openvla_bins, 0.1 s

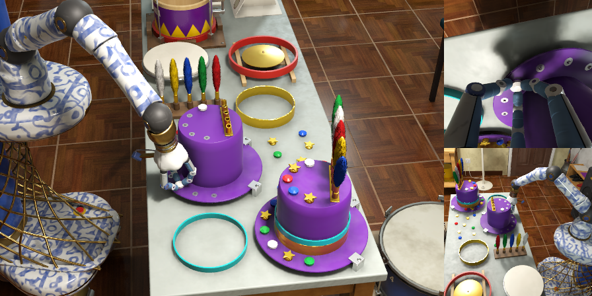R -118 92 1803, 17 67 73, 54 -68 50, 15, tips 0 -19 145, 12 7 144, -12 7 144. Base. Camera 1260, -2 -77 -64

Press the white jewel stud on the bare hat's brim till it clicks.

128 128 128 129 132 133 3 128 128 128 128 128 128 127 128 128 128 128 128
